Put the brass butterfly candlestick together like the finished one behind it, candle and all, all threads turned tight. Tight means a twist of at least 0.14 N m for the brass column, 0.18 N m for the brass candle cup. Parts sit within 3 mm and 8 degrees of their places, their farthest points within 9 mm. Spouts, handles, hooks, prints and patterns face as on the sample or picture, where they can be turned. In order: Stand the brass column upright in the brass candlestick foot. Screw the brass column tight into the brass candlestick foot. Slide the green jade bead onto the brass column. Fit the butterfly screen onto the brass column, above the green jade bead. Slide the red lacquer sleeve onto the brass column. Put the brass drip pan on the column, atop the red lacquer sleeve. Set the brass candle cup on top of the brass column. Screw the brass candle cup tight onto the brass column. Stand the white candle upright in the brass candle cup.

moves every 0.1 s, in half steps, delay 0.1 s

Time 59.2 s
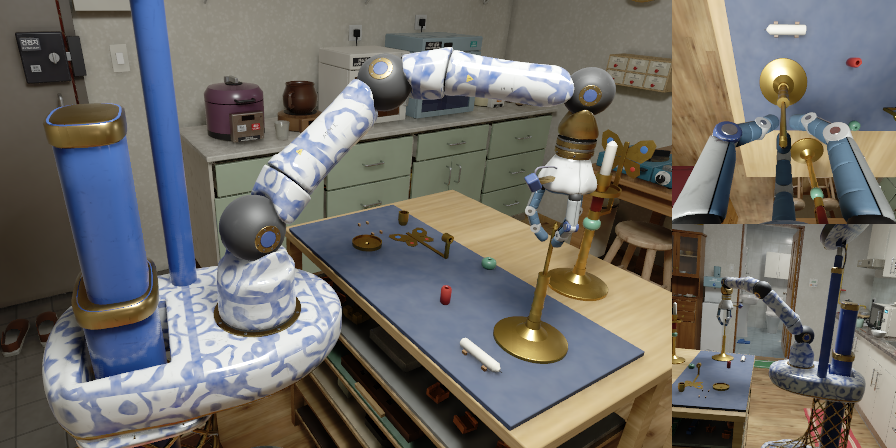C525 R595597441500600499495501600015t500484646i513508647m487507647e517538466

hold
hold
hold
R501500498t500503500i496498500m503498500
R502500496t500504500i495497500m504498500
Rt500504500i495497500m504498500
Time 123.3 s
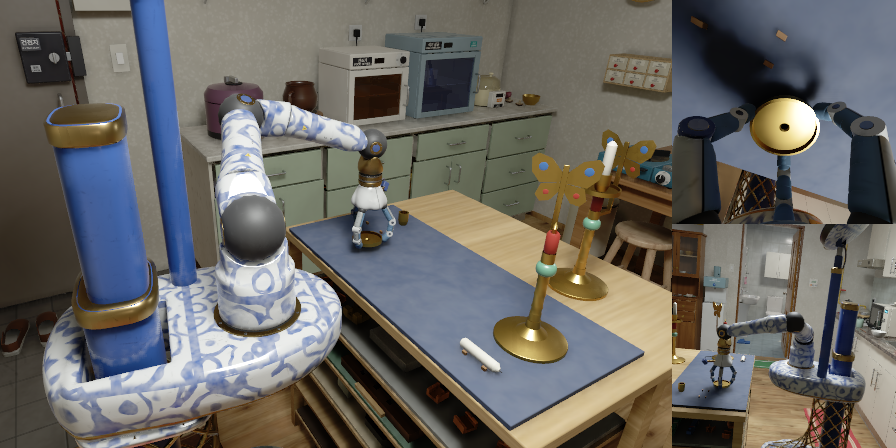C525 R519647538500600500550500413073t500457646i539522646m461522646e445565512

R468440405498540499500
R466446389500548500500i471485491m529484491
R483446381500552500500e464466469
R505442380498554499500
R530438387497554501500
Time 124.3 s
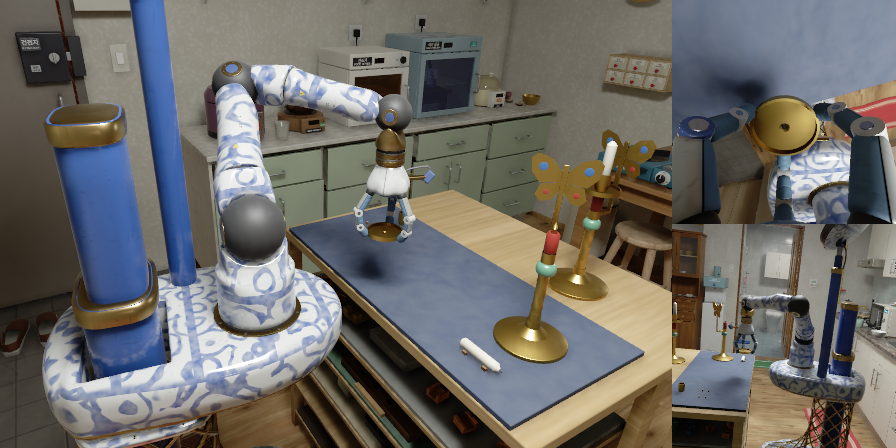C525 R527617484500600501467501406073t500457646i539523646m461522646e445547503

R562434399498552499500e593480493
R562436399497552501500e596480486
R562436399497550501500e600480476
R564436399498550499500e601480468
R570438406498550499500e604484463
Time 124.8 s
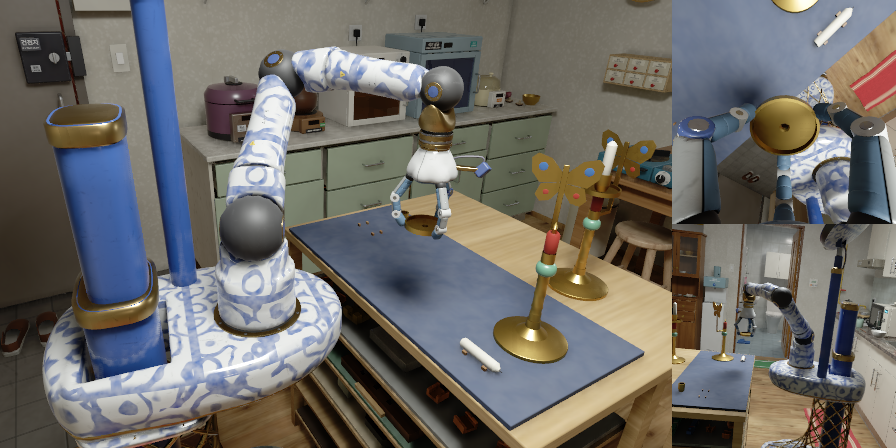C525 R543600458500600501428500430073t500457646i539523646m461522646e470541500

R577440416498550499500e607492456
R588446434500550500500
R598452451501548498500
R605460470499546497500
R606468483498542499500e588516445
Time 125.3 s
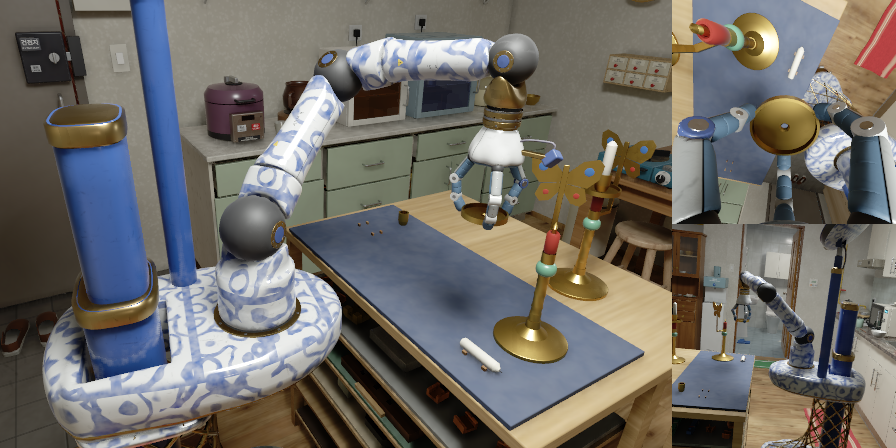C525 R565585440500600500405500468073t500457646i539523646m461522646e497539488

R593484508500532500500e563510451
R574498526501524498500e542512468
R545508533
R522510529
R508506517
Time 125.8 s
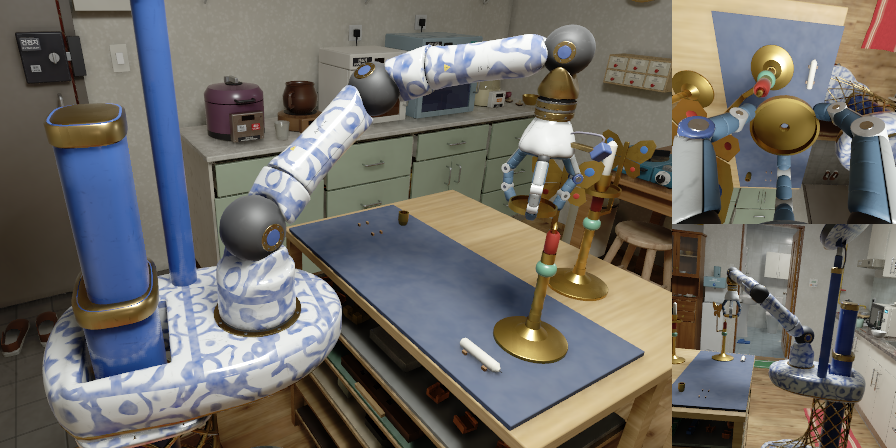C525 R584583443499600500401499490073t500457646i539523646m461522646e513543478

R501502507501500498500
hold
R499498502501500498500
hold
hold
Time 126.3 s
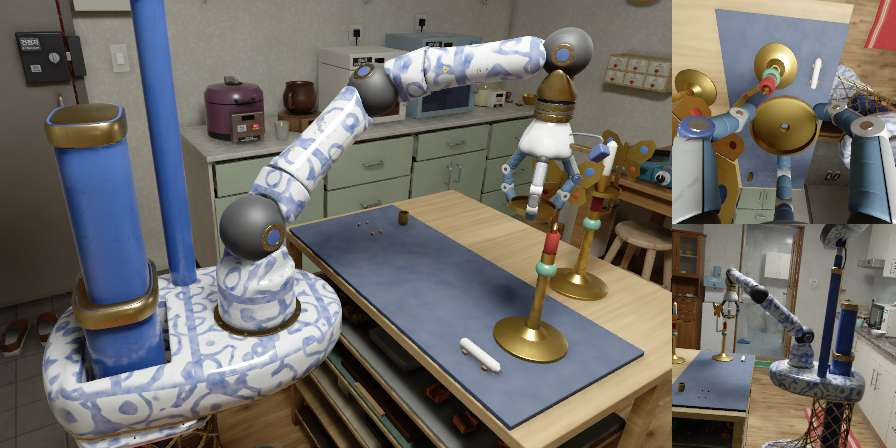C525 R584584445500600500400500490073t500457646i539523646m461522646e513543479

hold
R513500495i472484491m529485491
R526502490
R542504484502500501500
R547506483
R537510486
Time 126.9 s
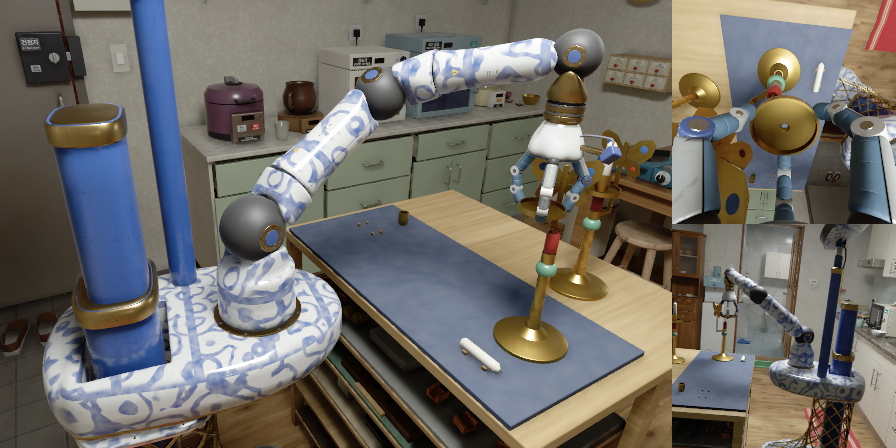C525 R589584443500600500401500490073t500457646i539522646m461523646e518545475

R518512493501500498500
R505508498
hold
hold
R500498500
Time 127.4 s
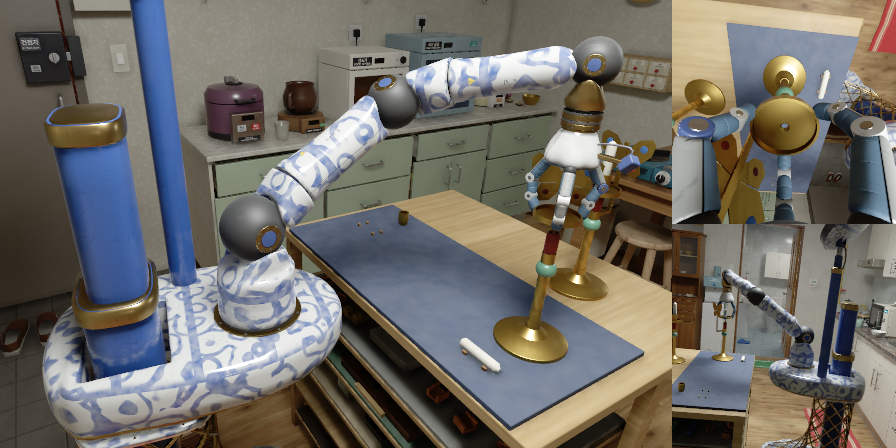C525 R594586441500600501401501490073t500457646i539522646m461523646e522547471

hold
R500500500
R500504500
R500506500
R498508499
R498508499
R500510500
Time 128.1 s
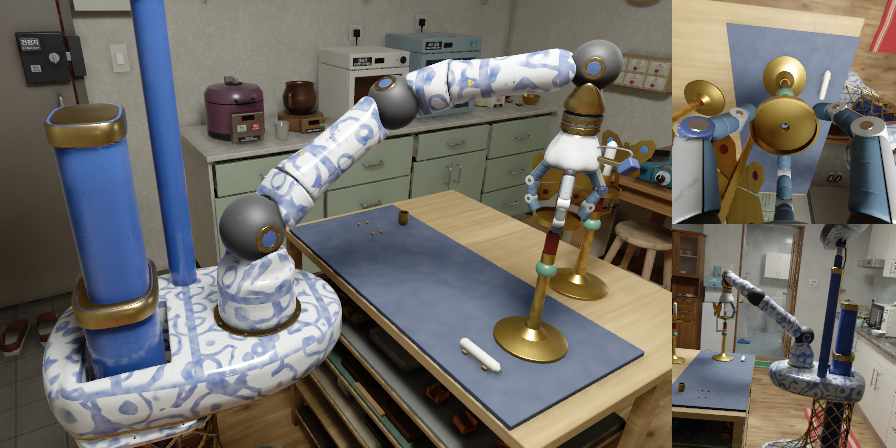C525 R595588441501600501401501490073t500457646i539522646m461523646e522548472

R500510500
R500510500i471485491
R499510502
R499510502
R499510502
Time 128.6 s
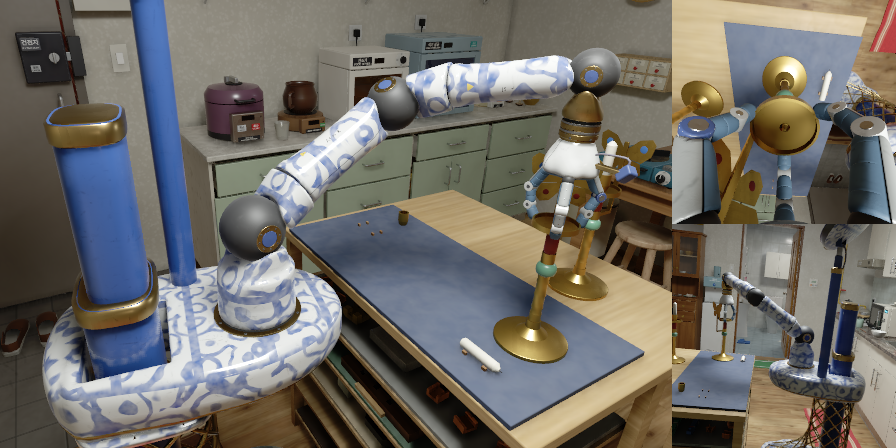C525 R595591441501600501401501490073t500457646i539522646m461523646e522549473

R500508500
R500508500
R500508500
R500500500
hold
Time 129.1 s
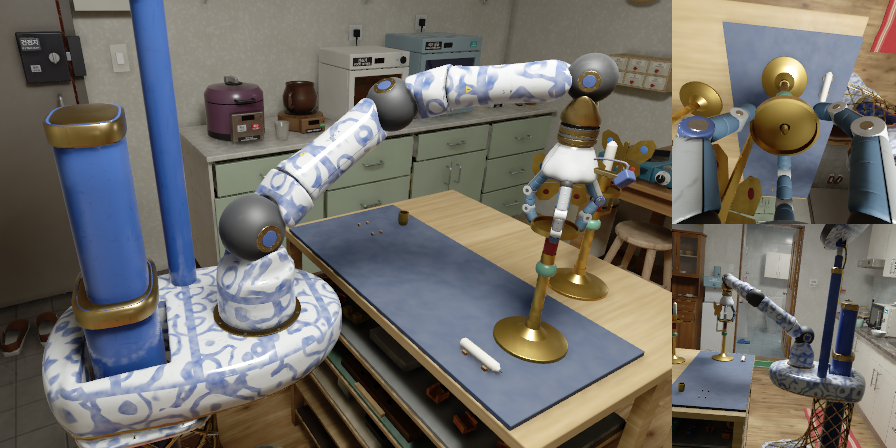C525 R594592441501600501401501490072t500457646i539522646m461523646e522549473

hold
R500500500
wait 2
Rt500521495i472486492m527485492
R499502502t500510498i486493497m514493497
Rt500499500i500500501m500500501
Ri501500500m499501500
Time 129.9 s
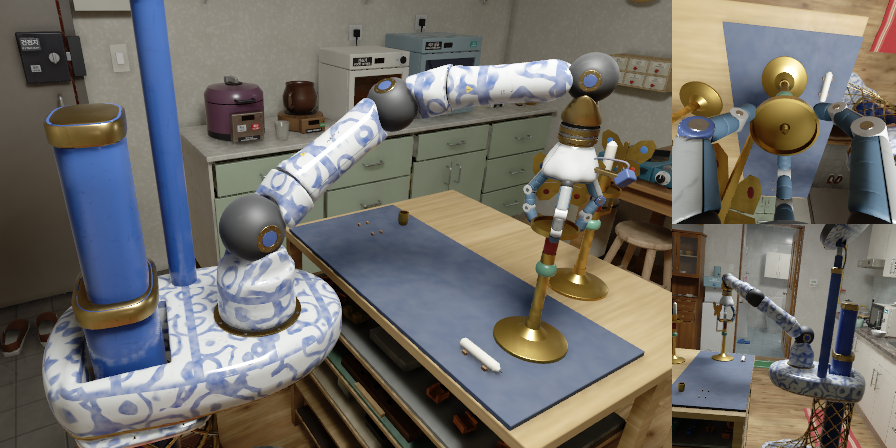C525 R594592441501600501401501490073t500457646i539523646m461523646e522549473

Rt500499500i501501500m499501500
Rt500498500i501501500m498501500
R500500500t500497500i502501500m497501500
Rt500490500i506504500m493503500
Rt500492500i506504500m495503500
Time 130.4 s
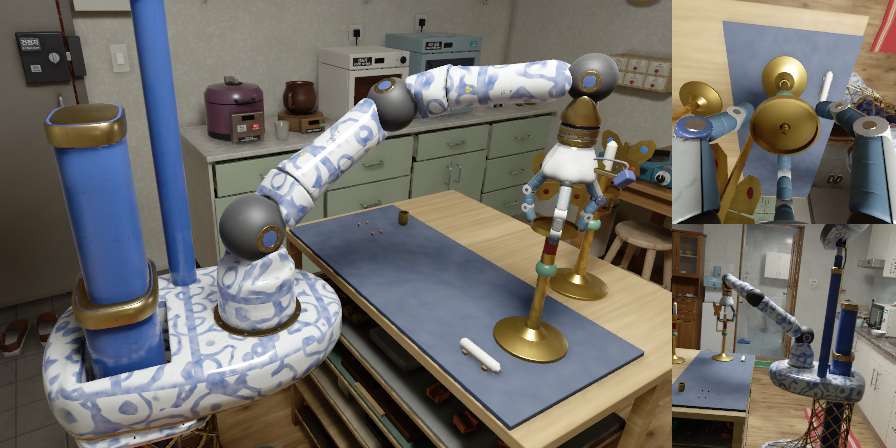C525 R594592441501600501401501490079t500453646i542524647m458525647e522549474

Ri504502500
Rt500499500m499501500
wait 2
R500492500
R500482500
R500476500
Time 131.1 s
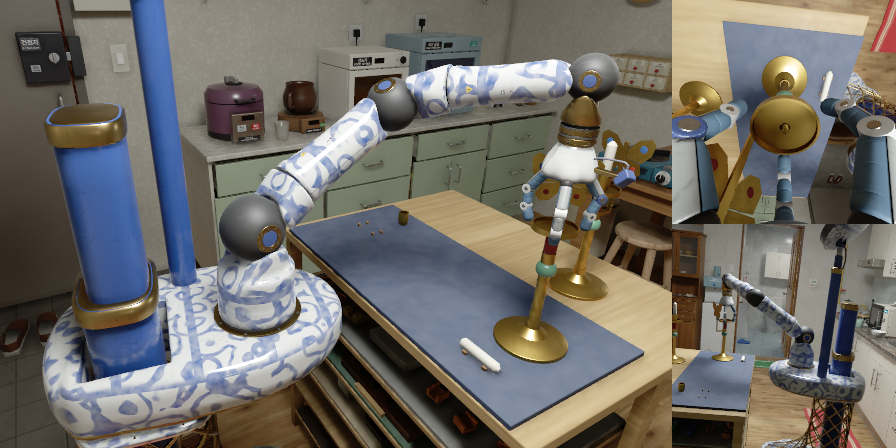C525 R594592441501600501401501490092t500446646i547527647m454527647e522549473

R500476500
R500484500
hold
hold
hold
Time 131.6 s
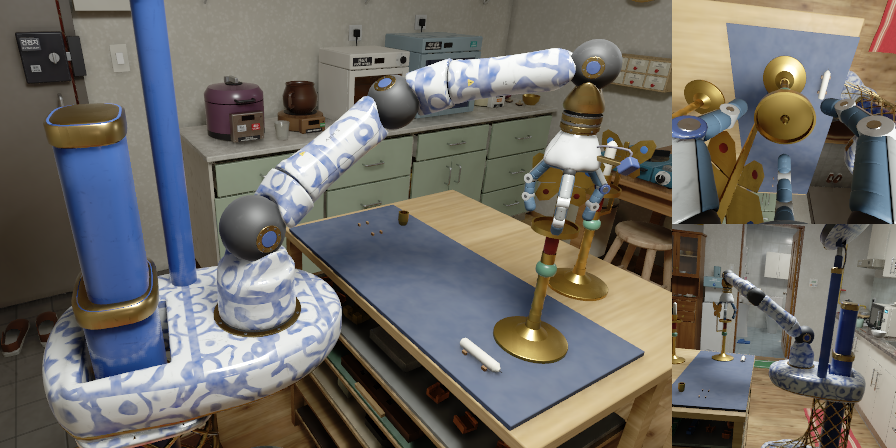C525 R594587441501600501401501490092t500446646i547527647m454527647e522548472

Re505510504
Re513524510
Re519536513
R500498500t500502500i499500500m501499500e519540511
R496488500500498500500t500507500i494497500m505496500
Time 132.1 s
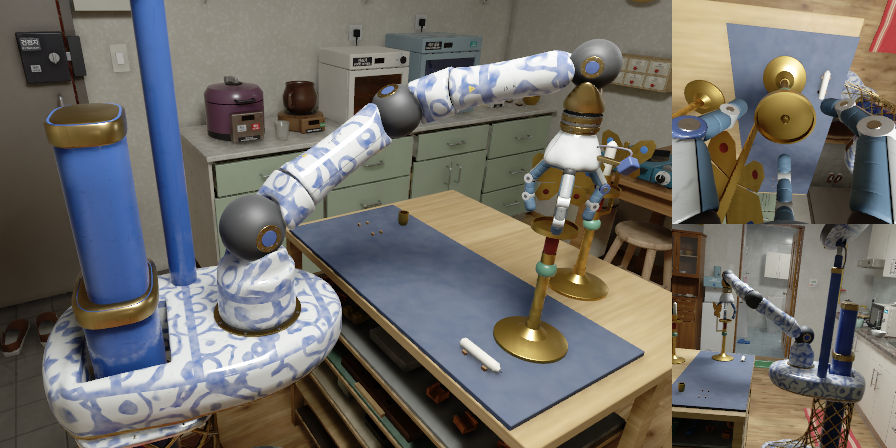C525 R594587441501600501401501490092t500446646i547527647m454527647e524552473

R489476500500494500500t500512500i489494500m510494500e492486499
R459472504502480496500t500512500m510494500e455452517
R422478507502462495500t500512500i490494500m510494500e412424540
R390484512502448495500t500511500i490494500m511494500e377408546
R372488511501438494500t500504500i496498500m504498500e360412541
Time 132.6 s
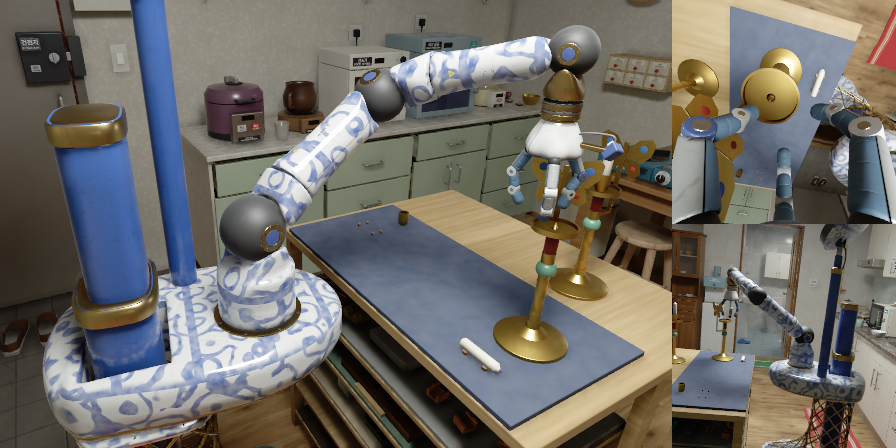C525 R584582442504600502404504472064t500461646i535520647m465520647e516546478

R365490513499432493500t500508498i489494497m511494497e354430534
R365490519499432493500t500502500i498499500m503498500e355446526
R375496530499432493500i498499500m501499500e358462520
R388502545497432492500t500508498i490494497m511494497e365480519
R404512565495430491500t500501501i499499501m500500501e373498520
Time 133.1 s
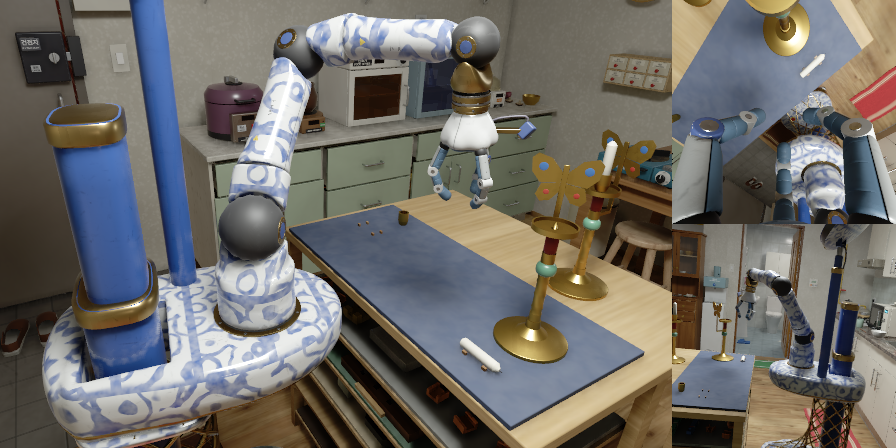C525 R551581447510599506437511423048t500468646i528516646m473516646e479529485

R417522584495430491500t500506498i491495497m509495497e379510521
R434530600495432491500t500497502i504502502m495503502e392518518
R447536610495432491500m496502501e401524511
R455540618495434491500e410526506
R456540618494434489500e417524500
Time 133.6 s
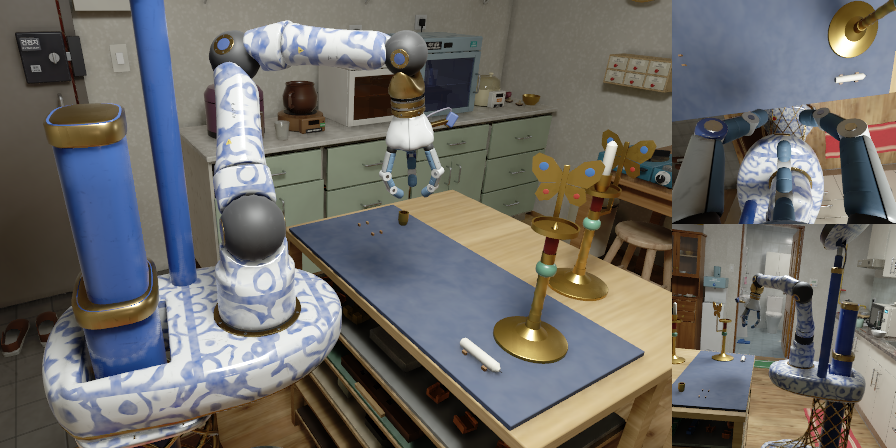C525 R533588472515599509494510401043t500470647i525514646m475515646e448532490

R456540618494434489500t500499500e424522495
R456540620495434487500e432520490
R457542621493434486500e439520489
R458540619493436486500e449536506
R458540619493436486500e453572536
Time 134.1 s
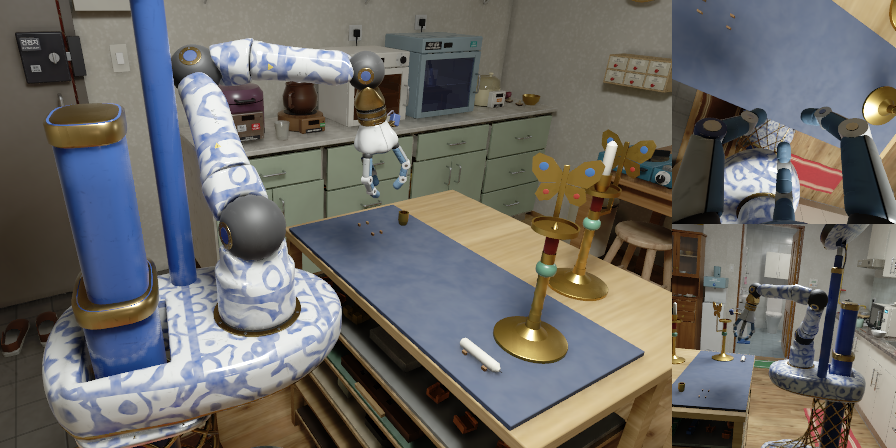C525 R522599503520597512551500414046t500469647i527515647m473515647e429538489

R460542620491434485500e459600554
R472544619489434484500e475578541
R488544617489434484500
R508544611489434484500
R527546606489434484500
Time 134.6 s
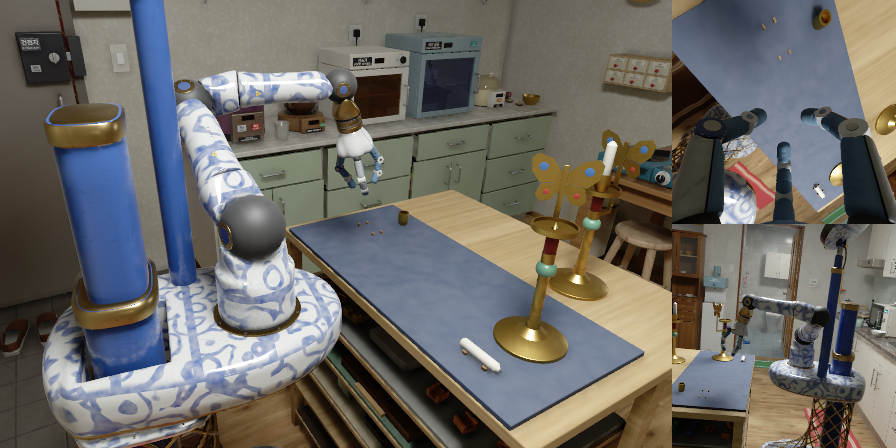C525 R515609534525596515589483457046t500469647i527515647m473515647e421555498

R549544596489438484500
R566542588488440484500e566524543
R574540579488444484500e575530544
R580540577489444484500e581530540
R582540576489444484500
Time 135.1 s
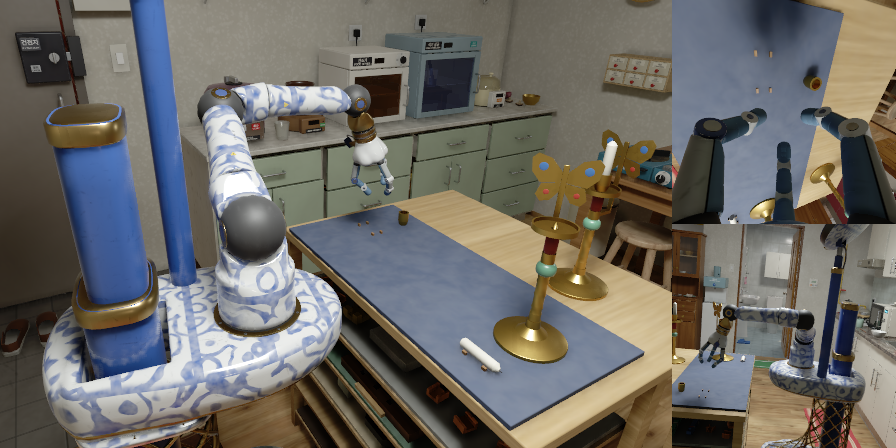C525 R529620557530594518594468510046t500469647i527515647m473515647e435561508

R581540573488446484500
R571544562489454484500e578528521
R555548548492466488500e564520513
R535542529497478492500
R517534512
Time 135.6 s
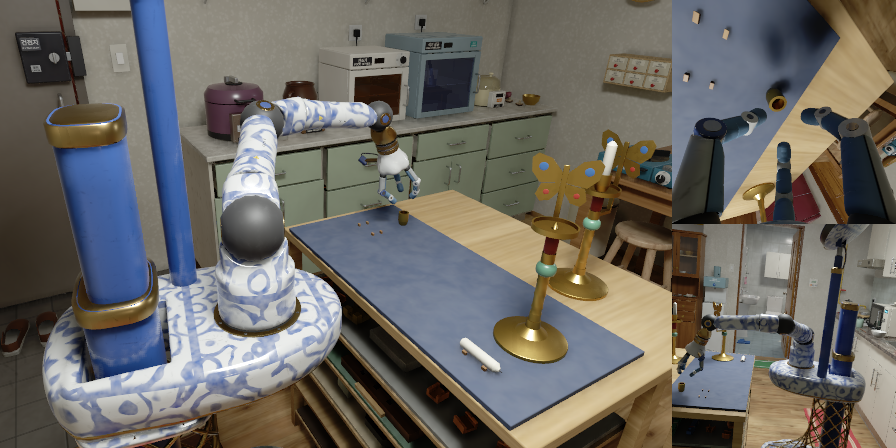C525 R546631573534592521578460548046t500469647i527515647m473515647e456569515

R504520502
R500508500
hold
hold
hold
R504514500e507496499
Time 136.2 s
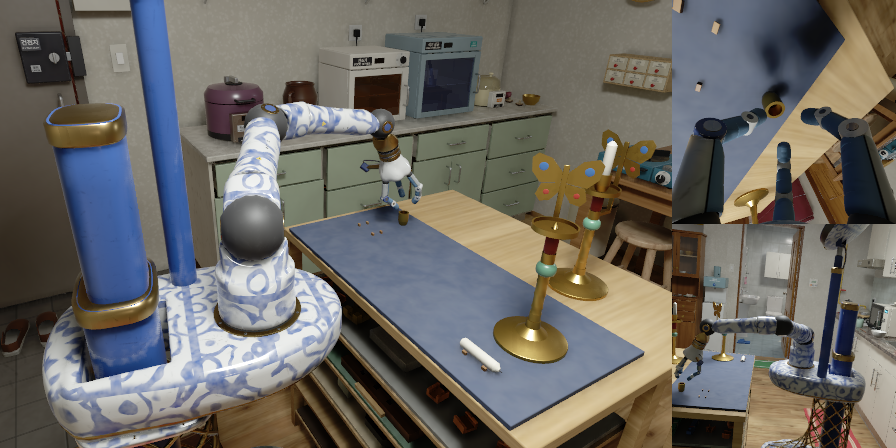C525 R547635574534591522577459550046t500469647i527515647m473515647e458571516

R506530501500498500500e512496499
R504544500e510506502
R503550499e505516504
R501544498e503514503
R501530498e504502500
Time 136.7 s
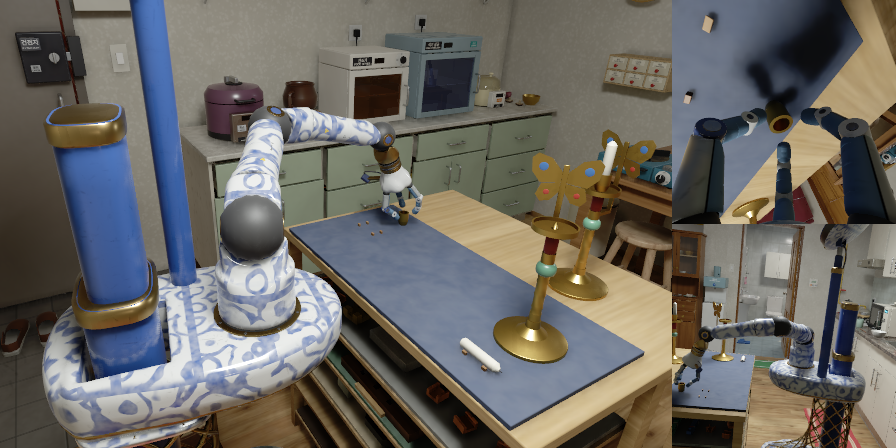C525 R548644574534591522576459551046t500469647i527515647m473515647e460572516

hold
R500502500
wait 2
Rt500503500i497499500m502499500
Rt500506500i496498500m504498500
Ri496498500
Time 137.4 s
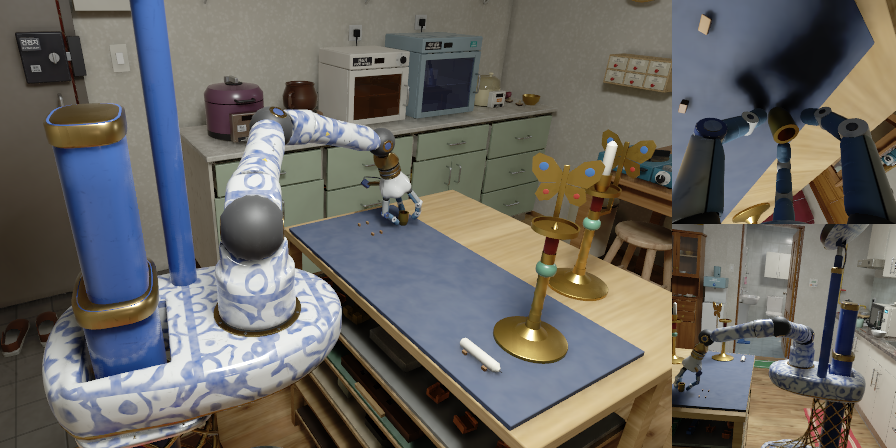C525 R548647574534591523576459550044t500470647i526515647m474515647e460572516

Rt500506500i496497500m504498500
Rt500506500i496497500m504498500
Rt500503500i496497500m504498500
Rt500499500i495498500m504497500
Ri499500500m504497500
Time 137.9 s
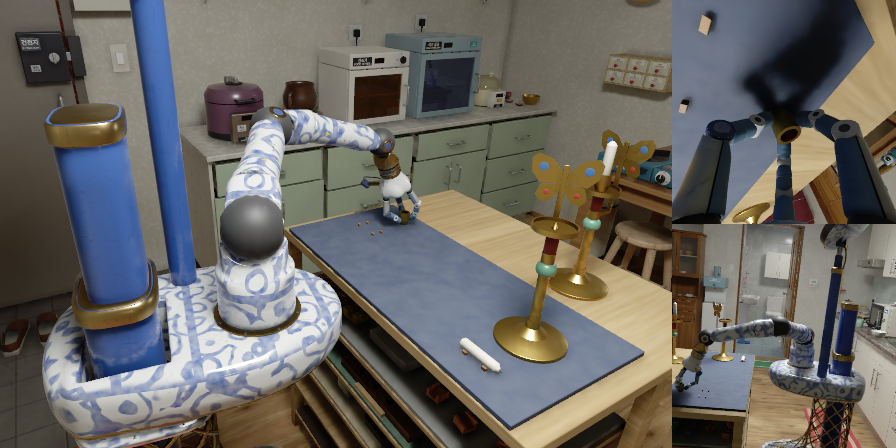C525 R548647574534591523576459551030t500477647i520511647m480512647e460572516

Rm504497500
Rt500504499i496498499m503499499
Rt500508497i491495496m507497496
Rt500512496i486492494m511494494
Rt500511496i485492493m513493494
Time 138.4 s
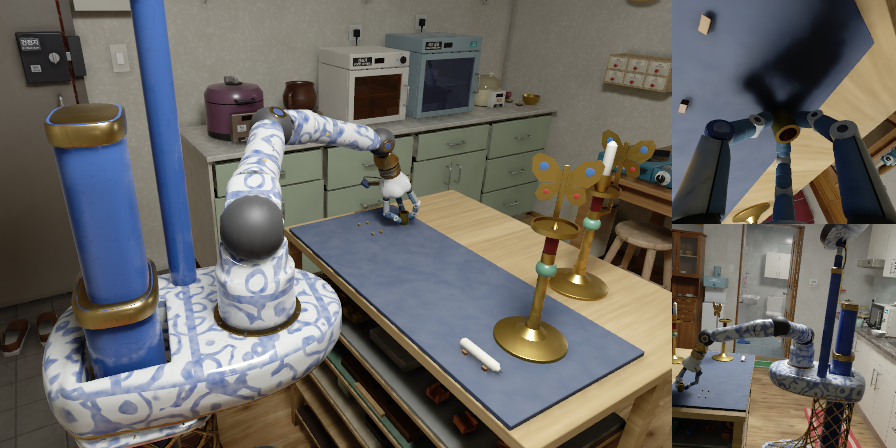C525 R548647574534591523576459551027t500478646i519511647m482510646e460572516

Rt500510496m512493494
Ri486492493m513494494
Ri485491493
Rm514494493
Rt500510495i485491492
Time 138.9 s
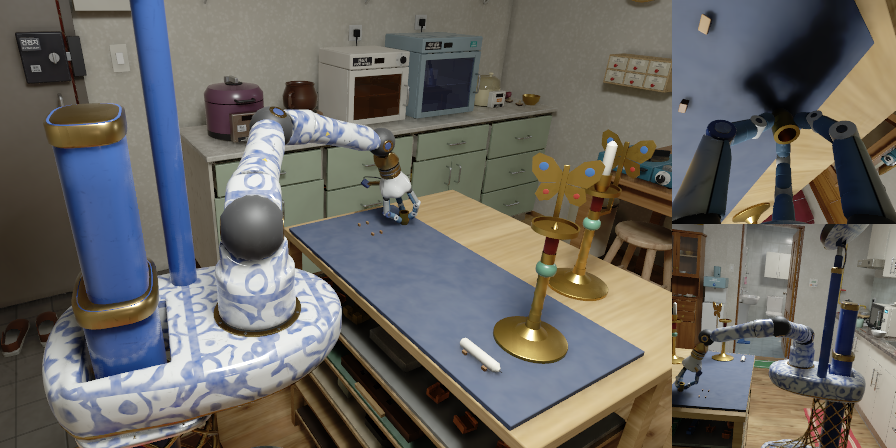C525 R548647574534591523576459550025t500479646i518511646m483509646e460572516

hold
Rt500511495i484491492m515493493
hold
Ri483491491
Rm516493492e503490497
R500502500t500512495e510480493
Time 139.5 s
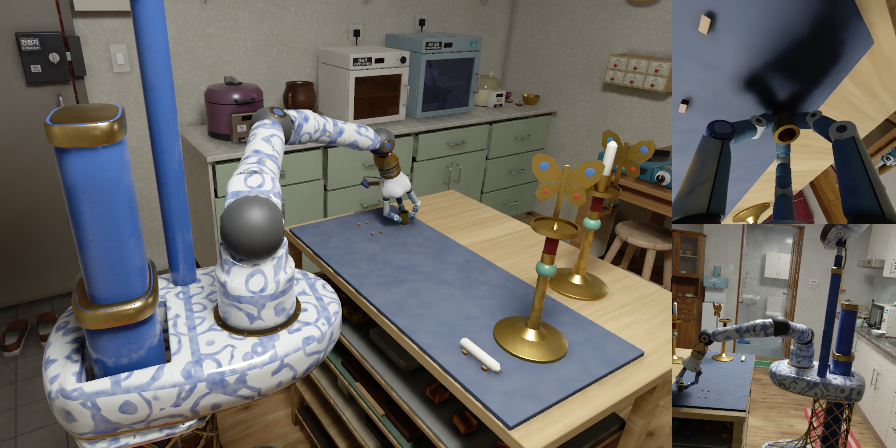C525 R548647574534591523576459551024t500479646i518511646m483509646e460572516

R500498500i482490491e512476492
R499482497i482490490m517492491e506474492
R495462491
R483436469500496500500
R471422441500492500500
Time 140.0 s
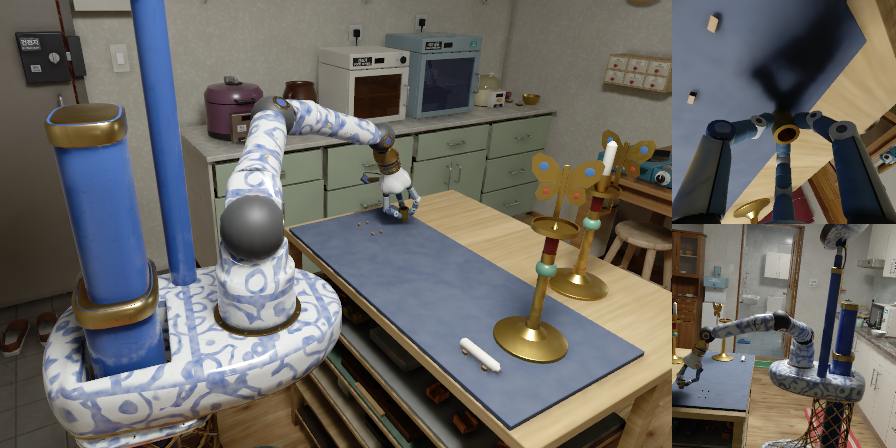C525 R548642573534591523576459551024t500479646i518510646m483509645e462566514

R460418417500490500500
R456420402497490501500
R463422392497488501500m517494492
R476426387497488501500
R493432381497488501500
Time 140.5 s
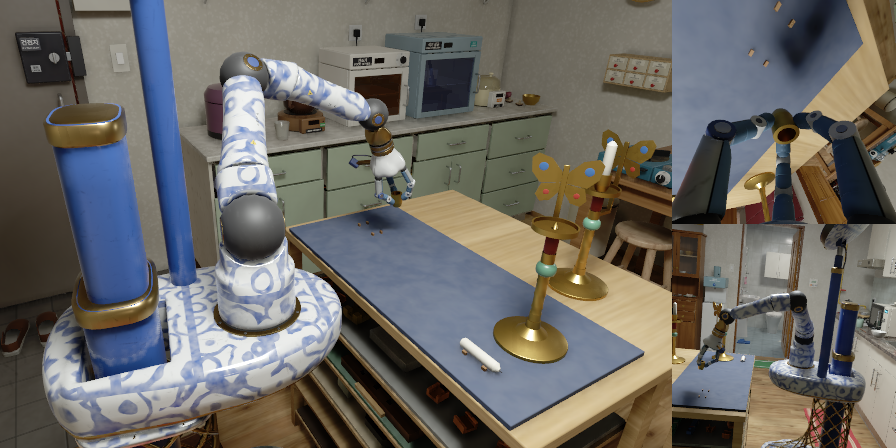C525 R539622550532591526570459558024t500479646i518510646m483509645e450542501

R511436380497488501500
R527440381497488501500
R537442381497488501500
R540444380497488501500
R542444381499488502500
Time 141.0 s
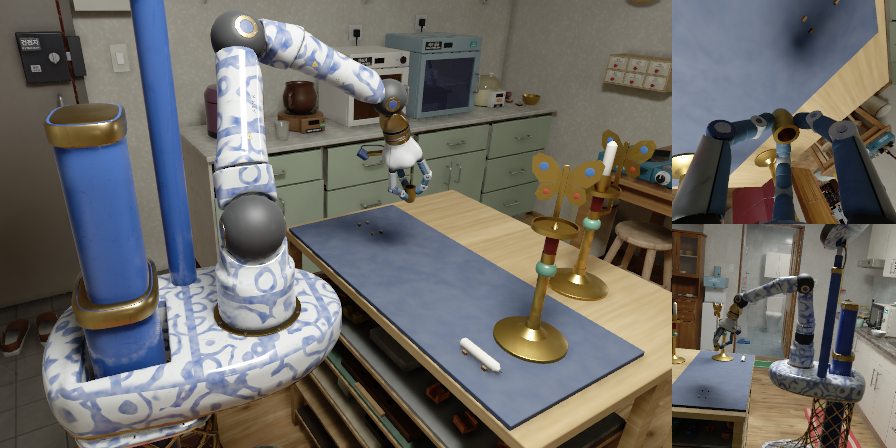C525 R544607519528591529564460566024t500479646i518510646m483509645e452522479

R542444381499490502500
R542444381498490499500
R542444381498488499500e525478434
R541444383500488500500e526484441
R544444380500488500500i481491490e530488441
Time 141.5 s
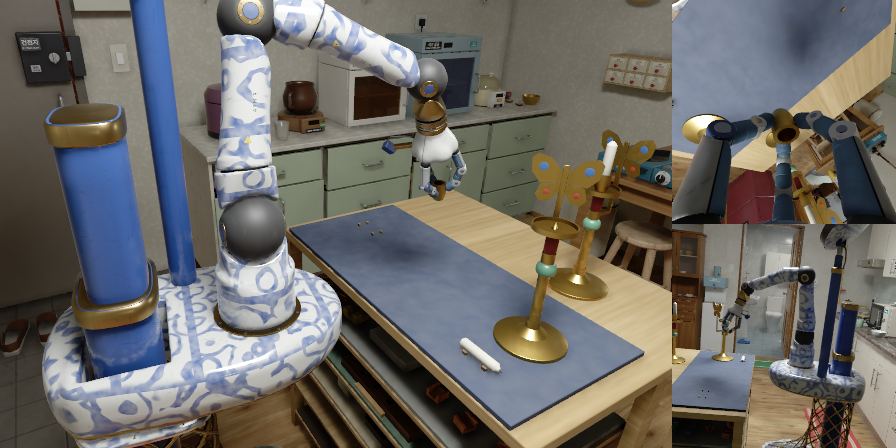C525 R554593488525592532556460572024t500480646i518510646m483509645e461513458

R543444379498488499500
R543444379498488499500
R544444382500488500500
R552450387500488500500
R565456393500488500500
